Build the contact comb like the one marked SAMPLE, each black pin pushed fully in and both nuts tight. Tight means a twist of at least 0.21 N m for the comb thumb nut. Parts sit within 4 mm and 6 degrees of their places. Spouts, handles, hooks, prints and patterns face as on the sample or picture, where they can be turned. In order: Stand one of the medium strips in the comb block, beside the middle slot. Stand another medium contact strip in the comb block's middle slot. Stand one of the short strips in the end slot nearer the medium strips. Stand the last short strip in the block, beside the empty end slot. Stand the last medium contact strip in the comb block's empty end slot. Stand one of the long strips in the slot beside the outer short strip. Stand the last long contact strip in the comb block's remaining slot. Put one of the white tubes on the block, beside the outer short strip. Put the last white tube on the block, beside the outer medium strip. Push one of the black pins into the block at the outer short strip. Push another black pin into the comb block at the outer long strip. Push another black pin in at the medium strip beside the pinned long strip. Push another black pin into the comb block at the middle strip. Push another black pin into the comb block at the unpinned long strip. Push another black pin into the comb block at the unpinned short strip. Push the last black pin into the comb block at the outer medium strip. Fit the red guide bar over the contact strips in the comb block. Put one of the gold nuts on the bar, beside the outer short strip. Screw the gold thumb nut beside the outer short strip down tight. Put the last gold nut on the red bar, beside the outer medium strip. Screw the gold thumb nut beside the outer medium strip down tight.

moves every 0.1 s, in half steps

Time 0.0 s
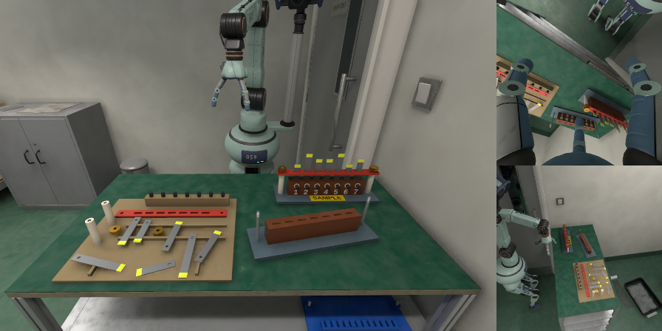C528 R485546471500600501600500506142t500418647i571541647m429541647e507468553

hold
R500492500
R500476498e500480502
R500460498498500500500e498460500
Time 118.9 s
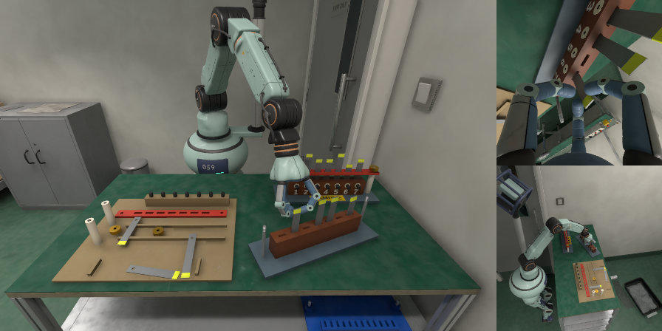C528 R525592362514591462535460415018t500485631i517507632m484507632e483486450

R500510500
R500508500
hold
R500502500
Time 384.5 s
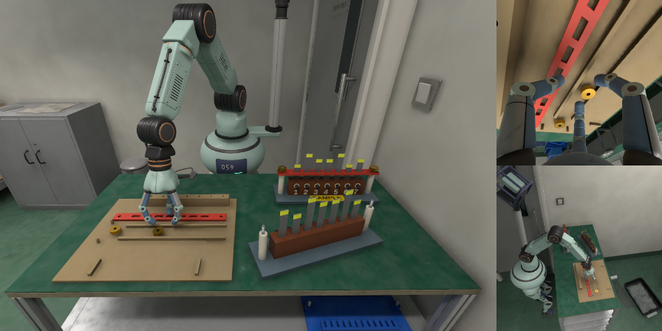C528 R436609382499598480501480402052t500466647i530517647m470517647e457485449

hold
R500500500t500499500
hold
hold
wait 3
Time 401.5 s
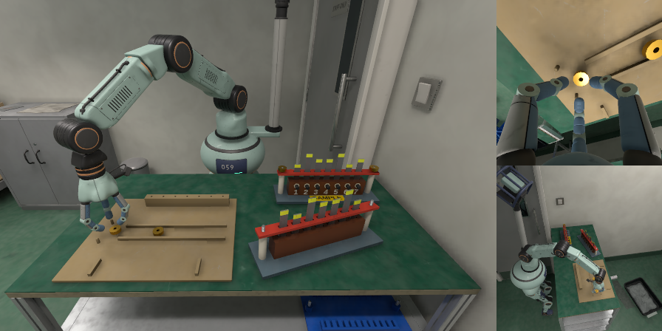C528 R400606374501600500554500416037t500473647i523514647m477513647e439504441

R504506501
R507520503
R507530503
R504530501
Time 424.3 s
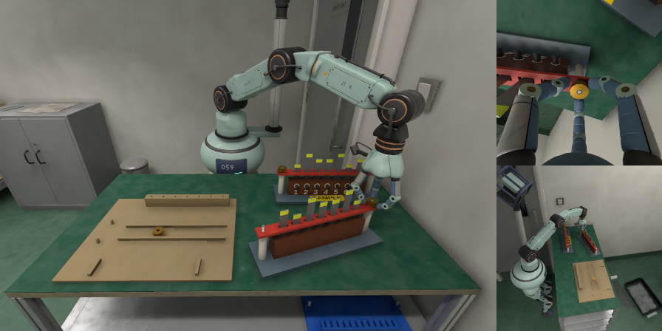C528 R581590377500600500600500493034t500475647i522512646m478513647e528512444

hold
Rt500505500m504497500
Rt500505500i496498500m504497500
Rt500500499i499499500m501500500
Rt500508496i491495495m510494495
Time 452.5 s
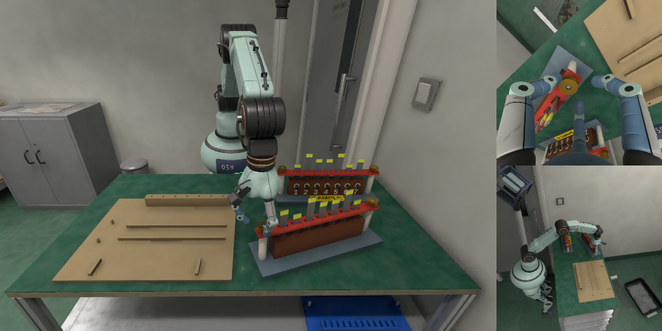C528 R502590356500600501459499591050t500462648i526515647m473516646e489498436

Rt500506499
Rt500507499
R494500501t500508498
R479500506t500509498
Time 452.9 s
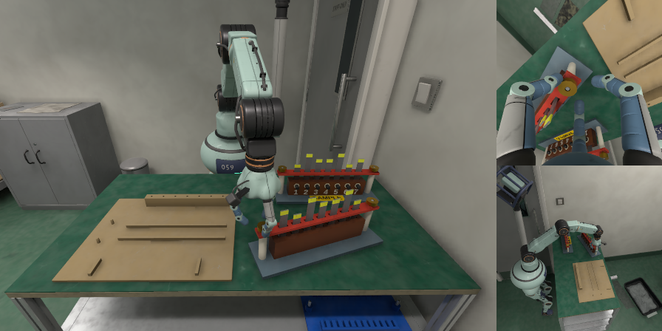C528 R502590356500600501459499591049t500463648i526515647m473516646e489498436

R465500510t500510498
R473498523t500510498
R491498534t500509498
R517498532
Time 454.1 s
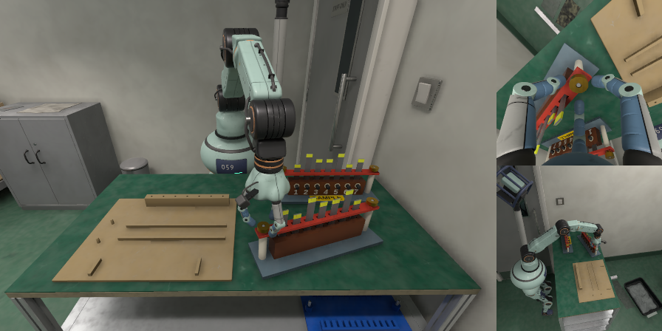C528 R506590354500600501459499591046t500468647i526515647m473516646e491501434

hold
hold
hold
R502502500t500506500i496498500m504498500
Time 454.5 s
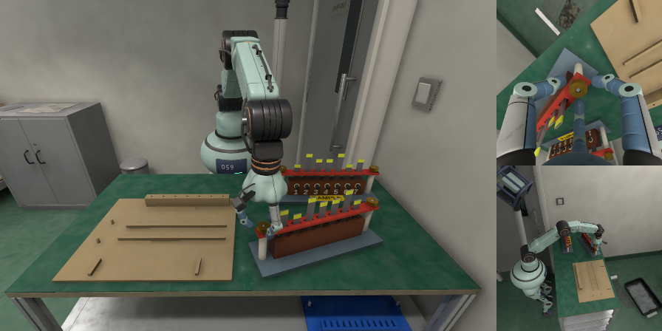C528 R505590353500600501459499591045t500469647i526515647m473516646e490502434

R502504498500496500500
R502504498500474500500m504498500
R500500500500448500500t500503499i497498499m503498499
R500498500500426500500t500500499i499499500m501499500
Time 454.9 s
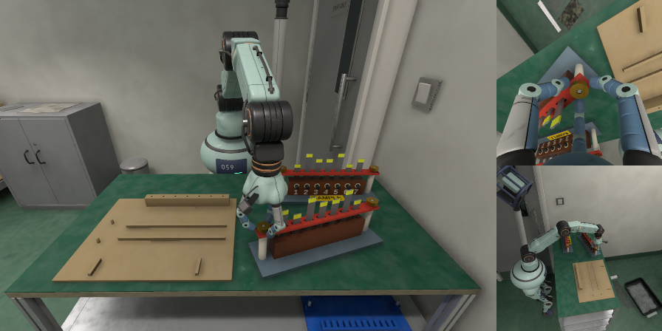C528 R505591353500600501442499581035t500475647i522513646m477513646e491502433

R500500500500412500500t500499500
R500502500500408500500
R500500500500410500500t500504500i496498500m503498500
R500498500500420500500t500505500
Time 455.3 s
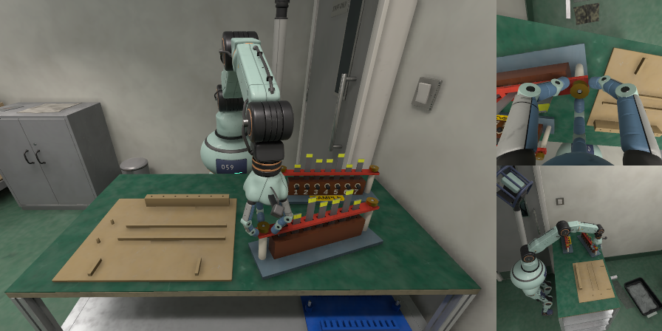C528 R505591353500600501406499535035t500474647i522512647m478513646e491502433

R500500500500440500500m504498500
R500500500500490500500t500502499i497498499m502499499
R500500500500542500500t500505498i492495497m507496497
R500500500500576500500t500504498i493496497m506497497
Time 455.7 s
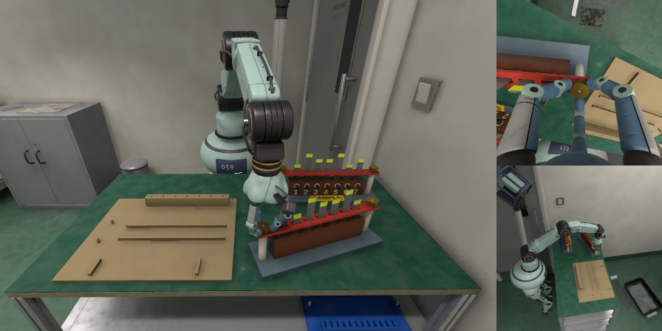C528 R505591352499600501402499517026t500479646i519510646m482511646e491502433

R500500500500592500500m504497499
R500500500500596500500i493498497m504497499
R500500500500594500500i494498498m504498499
R500500500500584500500t500501499i498499499m501499499
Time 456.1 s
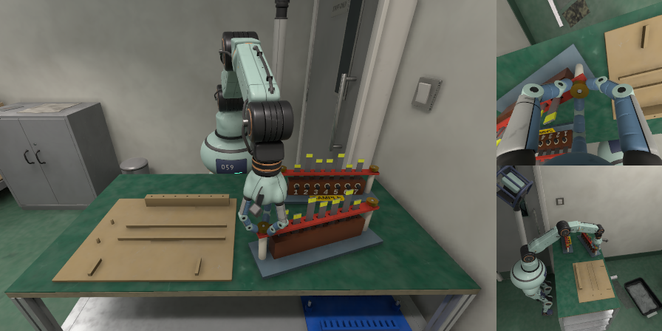C528 R505591352500600501436499577025t500480646i518510646m483510646e491503433

R500500500500562500500t500499500i501501500m499501500
R500500500500510500500t500497500i502502500m497502500
R500500500498460500500t500498500
R500500500498426500500i501501500
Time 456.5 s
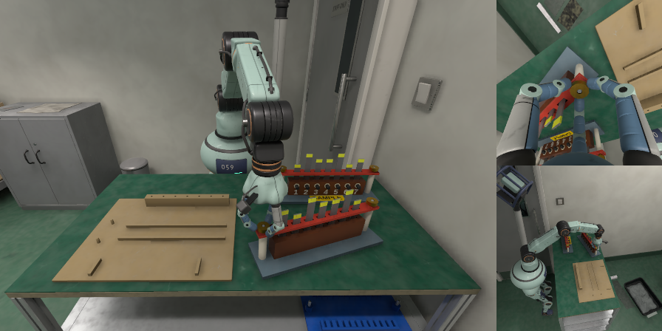C528 R505591352500600501446499584030t500477646i520511646m480511646e491502433

R500500500500408500500t500499500i502501500
R500500500500402500500
R500500500500404500500t500503501i497499500m502498501
R500500500500416500500t500503499i493497498m504497499
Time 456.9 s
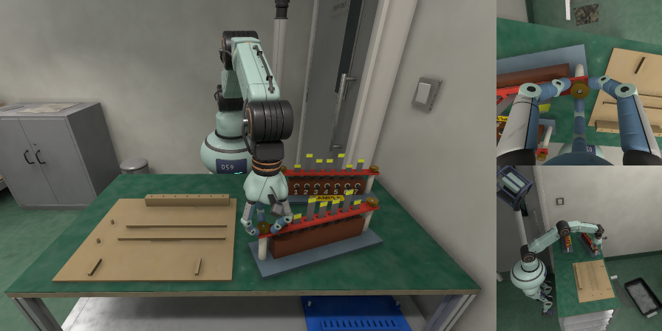C528 R505590352500600500404500528031t500477646i521512646m480512646e491502434

R500500500500438500500t500503501i497499500m502499501
R500500500500488500500t500505498i493496497m507497497
R500500500500542500500t500510496i487491493m514493493
R500500500500574500500i486491493m514492493
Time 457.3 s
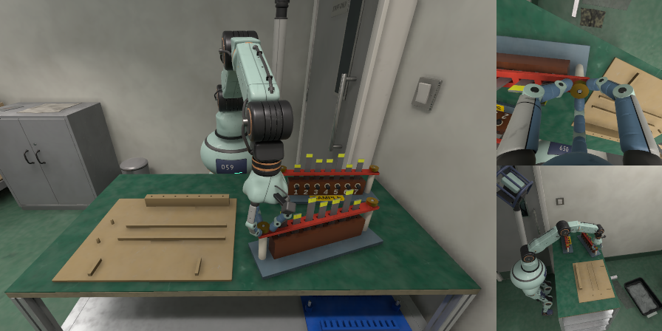C528 R505591352500600500401500511025t500480646i518511646m482511646e491502433

R500500500500592500500t500504498i492496497m506495497
R500500500500596500500
R500500500500598500500t500503499i495498498m504496498
R500500500500584500500t500502499i498499499m501499499
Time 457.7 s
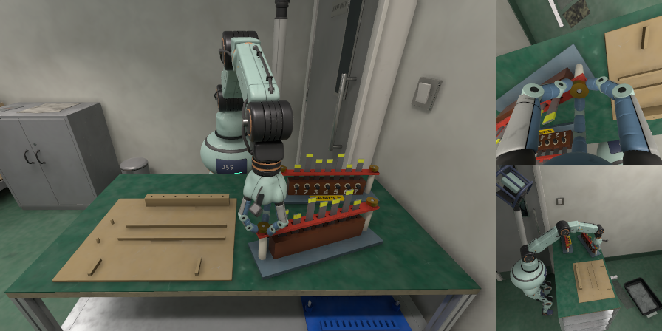C528 R505591353500600501436499577024t500480646i518510646m483511646e491502433

R500500500500564500500t500499500i500501500m499501500
R500500500500512500500t500498500i502502500m498501500
R500500500500460500500m498501500
R500500500500426500500
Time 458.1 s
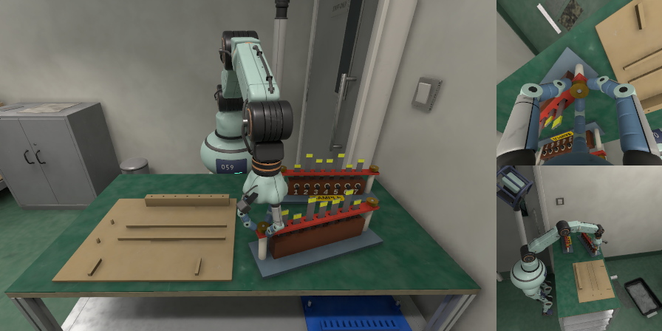C528 R505591352500600501446500584029t500478646i520511646m481512646e491502433

R500500500500410500500t500499500
R500500500500404500500t500498500i501501500m499500500
R500500500500406500500
R500500500500418500500m498500501
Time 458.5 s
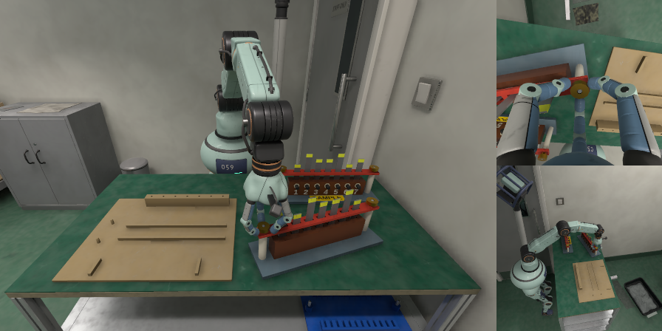C528 R505591352500600501405500530031t500476646i521512646m480512646e491502433

R500500500500432500500t500499501
R500500500500460500500
hold
Ri501501501
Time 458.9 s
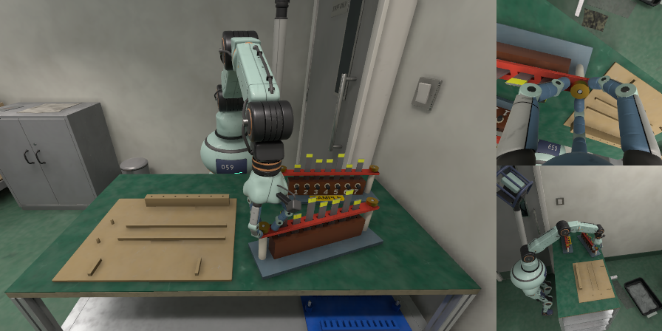C528 R505591352500600500400500498033t500475647i521512646m479512646e491502433

Rt500505500i497498501m504498500
hold
Rt500505500i495497500m504497500
Rt500504500i499499500m504497500
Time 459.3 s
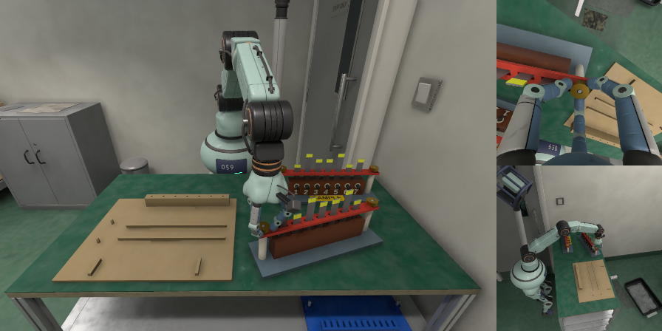C528 R505591352500600500400500498027t500479647i520511647m481511647e491502433

Rt500506498i491495496m507496497
R500500500t500511495i485491492m514492493
Rt500512494i483490491m515491491
Rt500510495i485492493m513492493
Ri486492493m512493493
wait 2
R500498500500516500500
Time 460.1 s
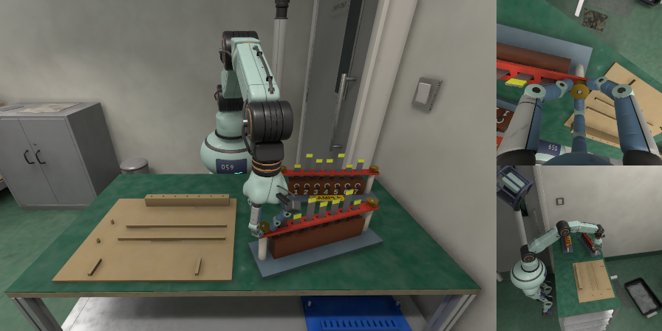C528 R505591352500600501400500500024t500481646i518510647m483510646e491502433

R500498500500532500500t500510495i485492492m514492493
R500498500500548500500
R500498500500560500500t500511494i483492491m514489492
R500498500500564500500t500511495i484493492m512489493
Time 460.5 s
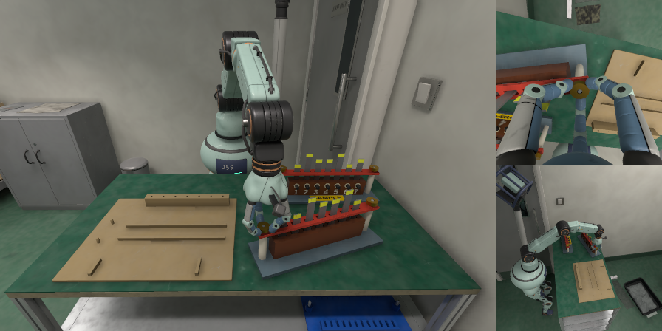C528 R505591353500600501407500537023t500481646i519509646m485512646e491502433

R500498500500564500500t500513494i481492490m515487491
R500498500500562500500t500516492i477491487m517485488
R500498500500560500500t500518491i474490486m519483487
R500498500500562500500i474491486
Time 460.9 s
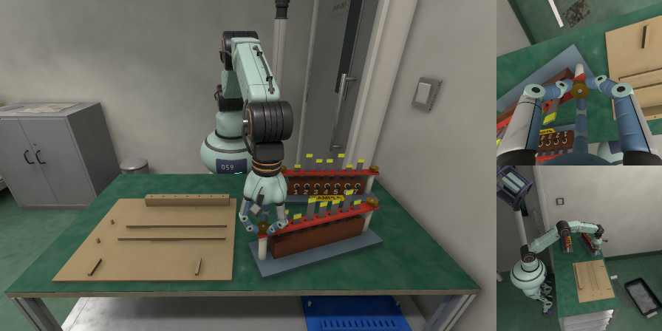C528 R506591353500600501434499575023t500481646i519507646m486513646e491502433

R500498500500558500500i474492486m517481487
R498498498500540500500i473494486m515480487
R498498498500522500500
R498498500500516500500i472496486m514478487
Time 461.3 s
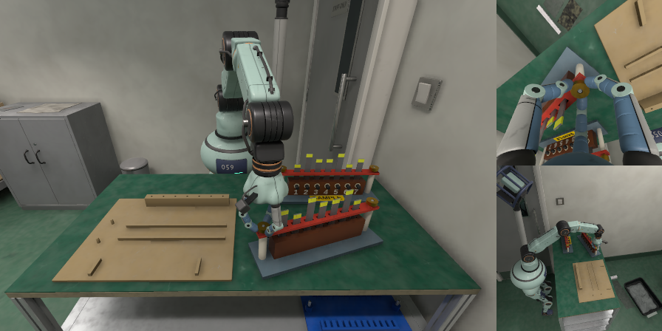C528 R506591352500600501455500590022t500481646i520506646m486511645e491502433

R498498500500514502500
R496498501500512502500i472497486m516485488
R498498502500512500500i473495486m519489488
R498498502
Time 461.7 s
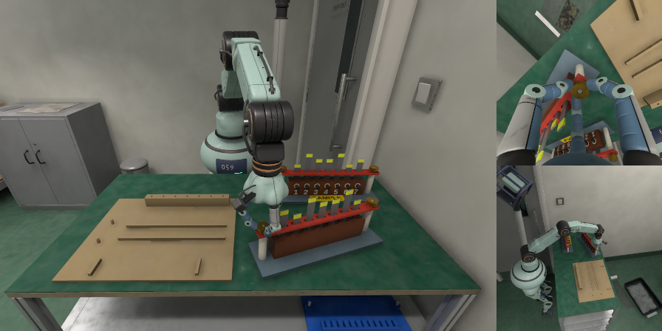C528 R506591352500600500463499593022t500482646i517510646m482504645e491502433

Ri476491487m520492489
hold
Rt500516492i476490487m521493489
hold
hold
Ri477489487m522494489
hold
hold
R498498502500500500500m522495489
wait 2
Ri477489487m522496489
hold
Ri478488487m523497489
Rt500515492i479489488m521495489
Rt500507497i489494495m510498496
Rt500499500i500501500m499500500
Rt500498500i502501500m498501500
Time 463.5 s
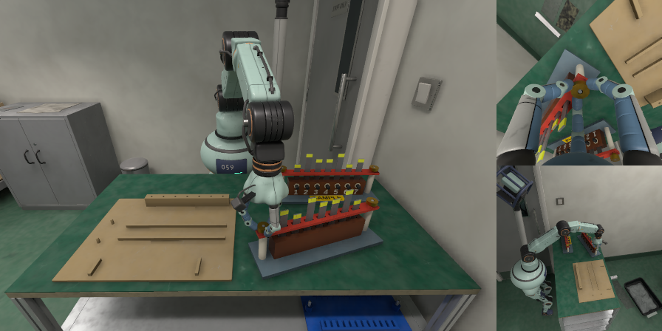C528 R506591352500600500464500593023t500481646i518510646m482506645e491502433

Rt500496500i503502500m497502500
hold
hold
Rt500499500m499502500
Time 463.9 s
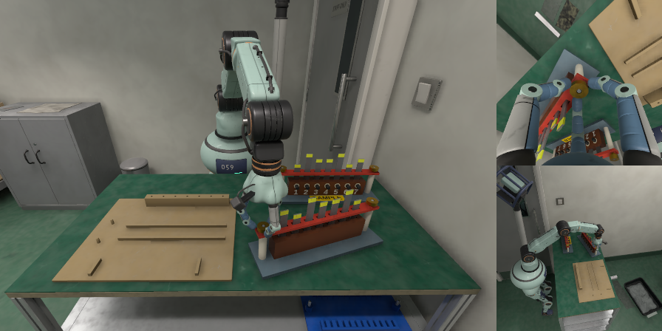C528 R505590352500600500464499593031t500477646i521512646m479508645e491502434

Rt500498500m499503501
Rm499504501
R498500502
R498500502500484500500
R498500500500458500500i501501500
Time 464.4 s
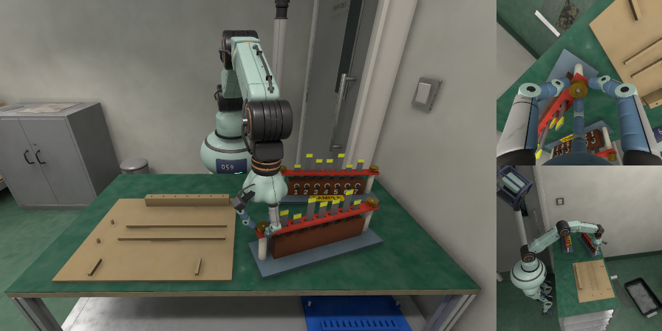C528 R505590353500600500459499591033t500475646i521512646m478512646e491502434

R500500500500432500500t500499500m500501500
R500500500500414500500
R500500500500406500500
R500500500502404500500
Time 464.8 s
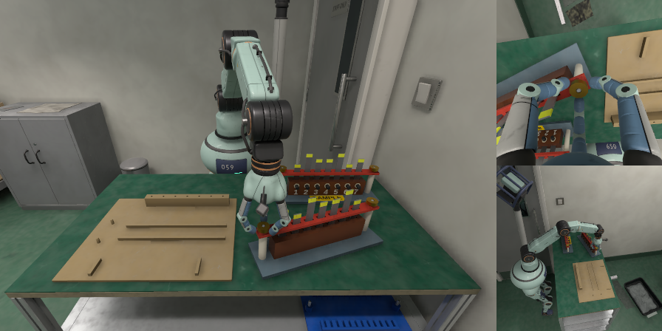C528 R505590353500600500415500553035t500474646i522513647m478512646e491502434

R500500500502412500500
R500500500500426500500
R500500500500450500500
R500500500500478500500
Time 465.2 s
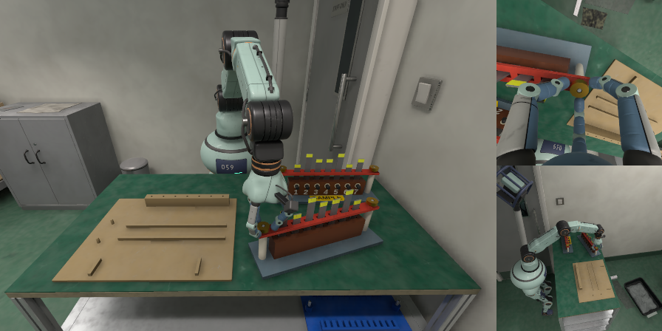C528 R505590353499600501400499500035t500474646i522513647m478512646e491502433

hold
Ri499499500m501500500
Rt500504500i496498500m504498500
hold
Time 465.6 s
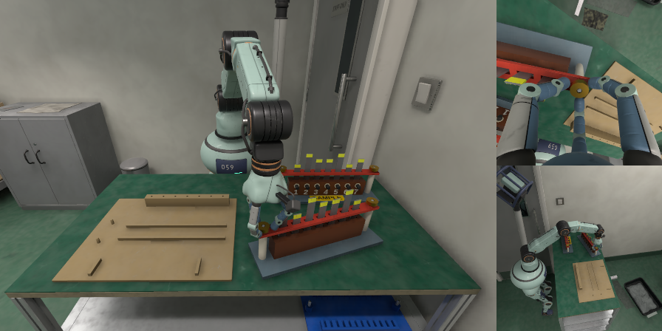C528 R505591353500600501400500498031t500476646i521512647m480512646e491502433

Ri496498500m504498500
Rt500504500i499500500m504498500
Rt500503499i494497498m504497498
Rt500508496i488493494m510494494
Rt500510495i485491492m512493493
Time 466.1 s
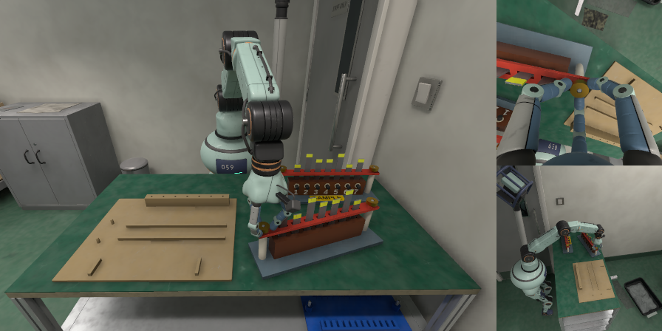C528 R505591353500600501400500498025t500479646i519511647m484509646e491502433

Rt500512494i484490491m514492492
Rt500513494i482489490m516491491
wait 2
R500498500500516500500
R500498500500534500500
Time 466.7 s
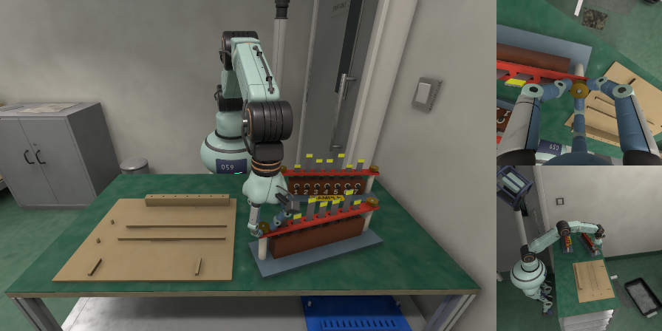C528 R505591353500600501400499503023t500479645i518510646m485509645e491502433

R500498500500548500500
R500498500500558500500
R500498500498564500500t500514494i479492490m514487491
R500498500498566500500t500516493i477493488m515484489
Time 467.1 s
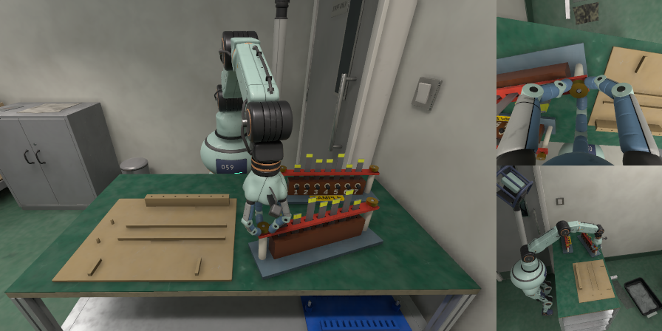C528 R505591353500600501410499543023t500480645i519506646m488513645e491502434

R500498500500564500500t500518491i474493486m516480487
R500498500500558500500t500520490i472494485m514478486
R500498500500542500500i472496485m512475487
R503496504500530500500i475499487m512473486
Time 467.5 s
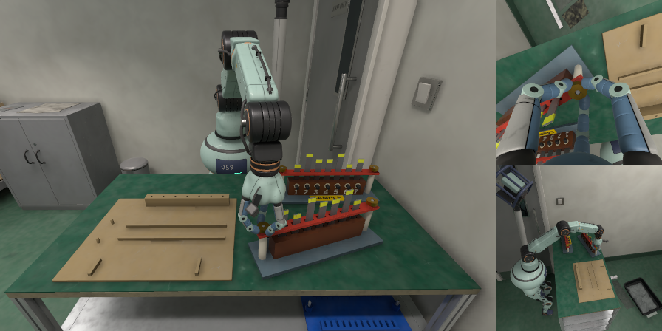C528 R505591352500600500434500575021t500480645i516502644m490516644e490502433

R505498503500522500500i476501488m512471486
R505498503500520500500i476502488m511470485
R505498503500522500500i476503489m510468485
R500500502500500500500t501520489i476504489m509467485
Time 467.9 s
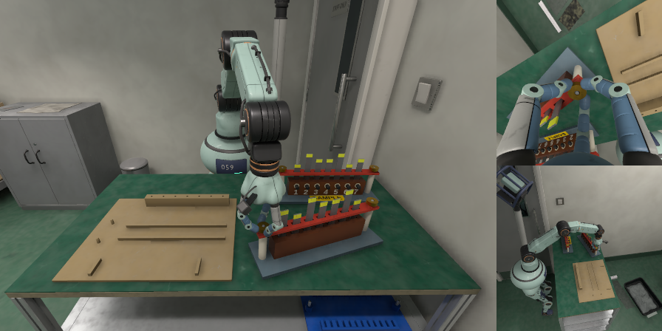C528 R504591352500600500447500585020t500480646i515502644m491517644e490502434

R502500502t501520489i476506490
hold
hold
Rt501520489i477506490m510467484
R500500500500500500500
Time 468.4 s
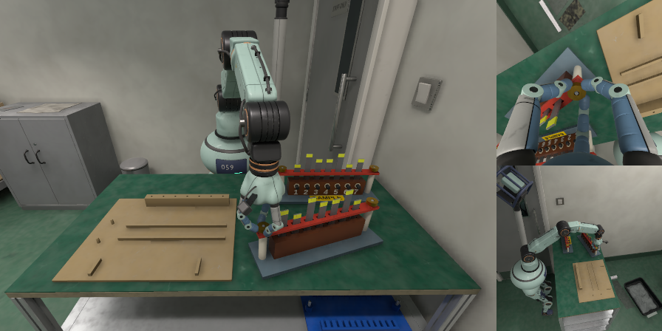C528 R504591352500600500443500582020t500480645i514504644m490516645e490502433

Rt501520489i477507490
R502500502
hold
hold
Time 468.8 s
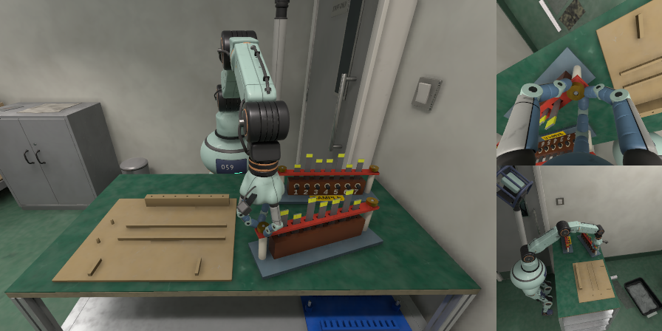C528 R504591352500600500443500582020t500478645i506514642m489515645e490502433

Rt500513495i495496497m508482493
Rt500503499i510490503m501500500
Rt500499500i513491504m498502500
Rt500498499i513493503m496503500
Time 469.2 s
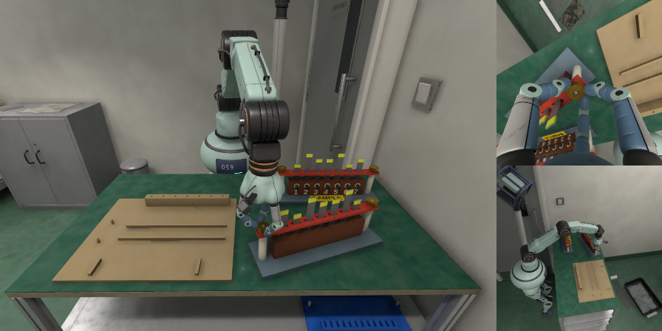C528 R504591352500600500443500582024t500477646i511511644m489517645e490502434

Rt500496499i512500501m491502500
Rt500494500i513503501m490501501
Rt500497501i511504502m489497502
Ri505503502m494496501
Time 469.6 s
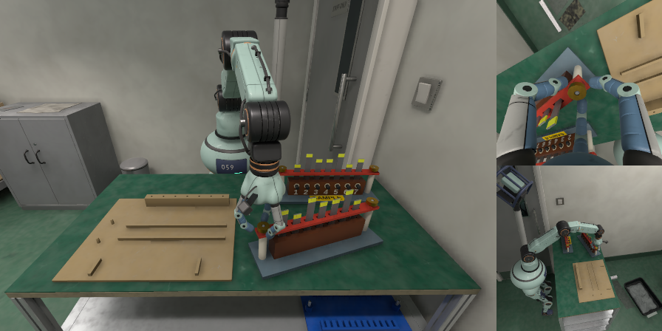C528 R504591352500600500443500582038t500472646i523512645m479518646e490502433

R500496500
R502486502
R502472502t500488500i510506500m489505500
R498460502t500485500i513508500m487507500
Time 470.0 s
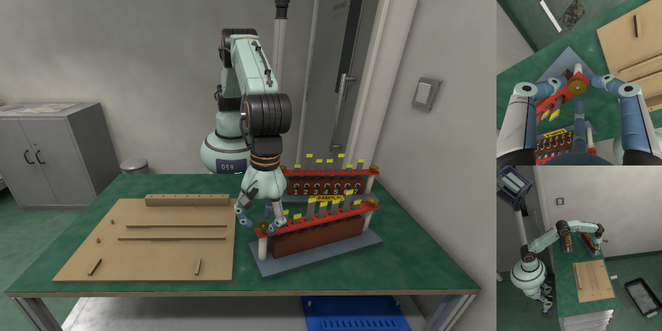C528 R505588352500600500443500582043t500470646i526515647m475515646e490501434

R487450506
R468442515498498498500t500494500
R446444529
R428454540500498500500i501500500
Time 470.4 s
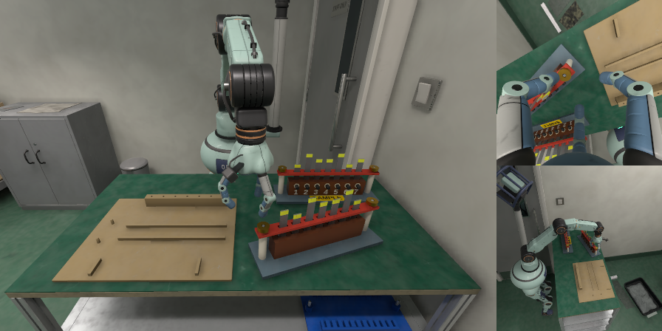C528 R496575357501600499442501582069t500457646i537522647m463521646e486492440

R424462543
R430458540502502502500
R441456536502504502500
R454460528
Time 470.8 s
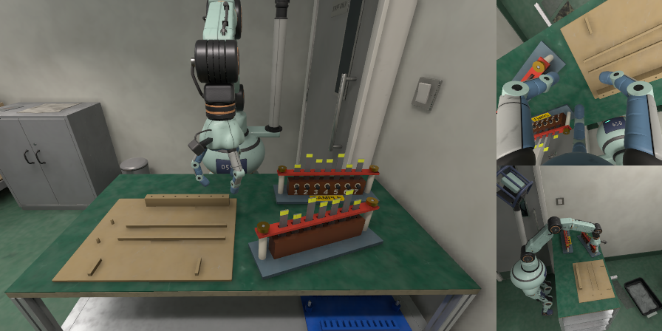C528 R482567365500600499443501582069t500457646i537521647m463521646e479482449

R470472517
R487488508
hold
R500500500
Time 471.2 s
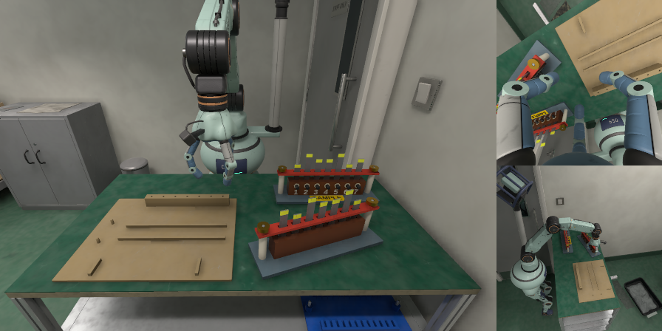C528 R479563367500600500443500582069t500457646i537521647m463521646e478479452

hold
hold
hold
hold
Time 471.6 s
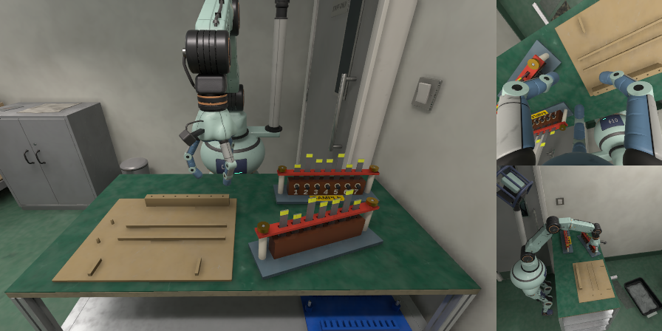C528 R478563367500600500443500582069t500457646i537521647m463521646e478480452

hold
hold
hold
hold
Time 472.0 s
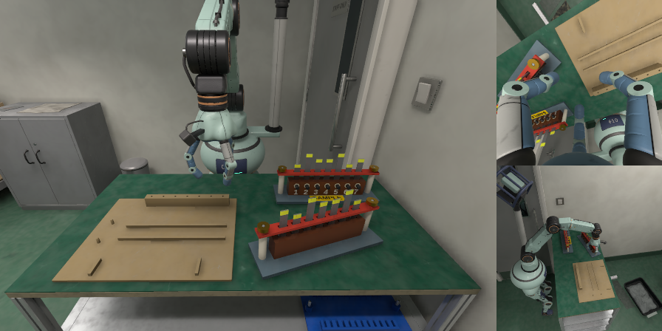C528 R478563367500600500443500582069t500457646i537521647m463521646e478480451

done
